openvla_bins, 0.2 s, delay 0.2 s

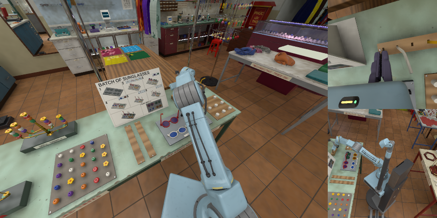R 95 -160 858, -26 27 93, 87 -35 34, 3. Base. Head 15 46. Camera 613, 0 -70 -72

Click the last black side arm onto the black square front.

129 118 115 128 128 128 0 128 128 128 128 128
